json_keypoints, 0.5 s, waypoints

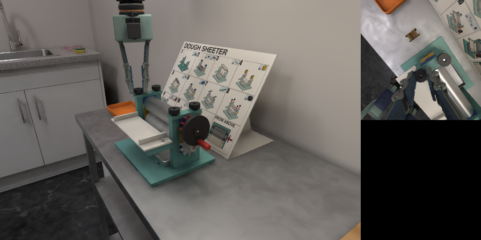R 449 252 984, 0 0 -100, 94 -35 0, 24. Base. Camera 186 -389 1171, 49 78 -40, 84 -54 -2
{"arm": {"points": [449.5, 252.1, 1103.8, 428.4, 259.4, 983.9, 469.6, 244.2, 983.8]}, "base": [0.0, 0.0, 0.000]}

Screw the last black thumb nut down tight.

{"arm": {"points": [448.8, 252.4, 1103.4, 422.0, 259.7, 983.3, 475.8, 243.6, 983.5]}, "base": [-0.1, 0.1, 0.000]}
